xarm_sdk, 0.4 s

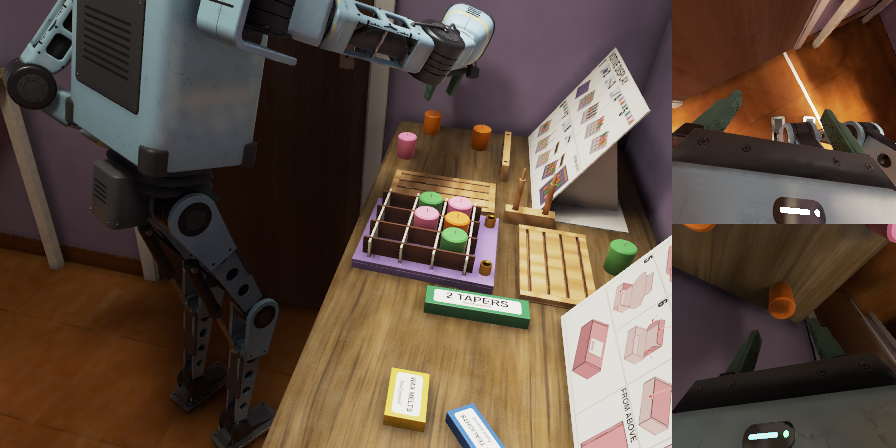R 625 -203 919, 9 35 -93, -98 22 -1, 67. L 138 196 638, 52 -16 -84, -18 -98 7, 110. Base. Camera -601 -1012 1447, 60 57 -55, 70 -71 3
right.set_servo_cartesian([624.6, -202.7, 919.1, -179.3, 21.3, -102.5])
right.set_gripper_position(514)
left.set_servo_cartesian([137.8, 195.7, 637.6, 175.0, -32.7, -7.9])
left.set_gripper_position(850)
base.move(0.0, 0.0, 0.0)

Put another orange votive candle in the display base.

right.set_servo_cartesian([630.8, -199.2, 900.1, -179.6, 22.3, -105.1])
left.set_servo_cartesian([137.7, 195.7, 637.6, 175.0, -32.7, -7.9])
